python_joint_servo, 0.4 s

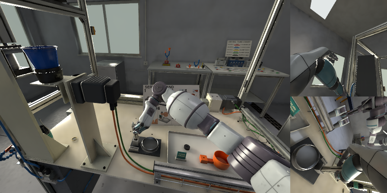R joints 96 12 -63 69 110 -96 -135, 730 155 133, 7 61 -79, -100 3 -6, 4, tips 21 40 153, 24 75 154, 9 55 79. L joints 139 119 -40 135 -125 72 -98, 294 620 769, 93 27 -25, 0 -68 -73, 119, tips 21 14 152, 30 -130 154, 6 -130 154. Torso joints 427. Base. Head 10 27. Camera 230 16 600, 88 15 -45, 17 -98 0
right.servo_j([1.680, 0.201, -1.097, 1.202, 1.918, -1.680, -2.359])
right.gripper.move(0.004)
right.move_thumb(0.021, 0.040, 0.153)
right.move_index(0.024, 0.075, 0.154)
right.move_middle(0.009, 0.055, 0.079)
left.servo_j([2.427, 2.077, -0.695, 2.355, -2.173, 1.264, -1.716])
left.gripper.move(0.119)
left.move_thumb(0.021, 0.014, 0.152)
left.move_index(0.030, -0.130, 0.154)
left.move_middle(0.006, -0.130, 0.154)
torso.move(0.427)
base.move(0.000, 0.000, 0.000)
head.move(0.174, 0.472)

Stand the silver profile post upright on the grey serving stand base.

right.servo_j([1.675, 0.200, -1.098, 1.200, 1.914, -1.679, -2.364])
right.gripper.move(0.000)
right.move_thumb(0.023, 0.056, 0.148)
right.move_index(0.026, 0.060, 0.149)
left.move_thumb(0.021, 0.013, 0.152)
